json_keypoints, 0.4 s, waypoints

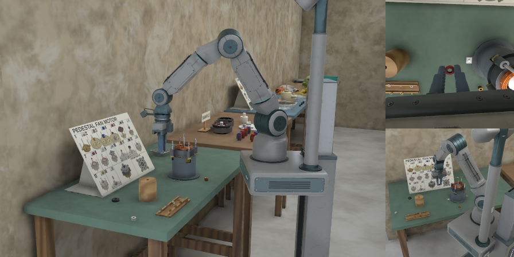R 518 10 977, 1 0 -100, -31 -95 -1, 16. Base. Camera 417 1822 1450, -2 -98 -21, -100 1 1
{"arm": {"points": [516.7, 9.8, 1097.2, 524.0, 27.3, 977.3, 512.6, -7.2, 977.1]}, "base": [0.0, 0.0, 0.000]}

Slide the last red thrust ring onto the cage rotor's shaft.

{"arm": {"points": [428.2, -107.8, 1173.4, 436.5, -92.1, 1053.5, 422.9, -123.9, 1053.4]}, "base": [-0.1, 0.0, 0.000]}
